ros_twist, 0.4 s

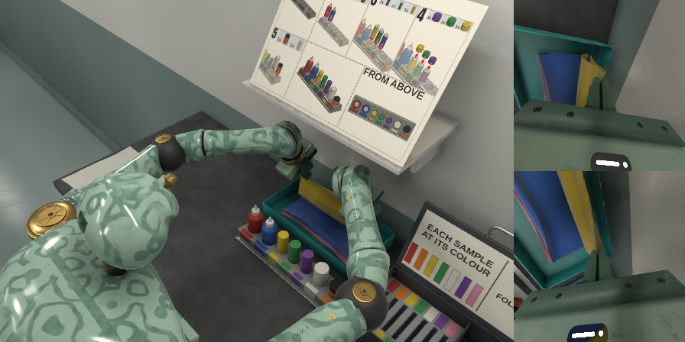R 750 -110 118, 49 1 -87, 87 0 49, 2. L 754 105 120, 50 0 -86, 86 -1 50, 2. Base. Camera 3 -488 962, 52 55 -66, 73 -68 0

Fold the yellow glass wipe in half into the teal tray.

right_twist: {linear: {x: -0.065, y: 0.000, z: -0.059}, angular: {x: 0.01, y: 0.27, z: 0.00}}
right_gripper: {position: 0.000}
left_twist: {linear: {x: -0.067, y: 0.000, z: -0.061}, angular: {x: 0.01, y: 0.28, z: 0.01}}
left_gripper: {position: 0.000}
cmd_vel: {linear: {x: 0.000, y: 0.000}, angular: {z: 0.000}}
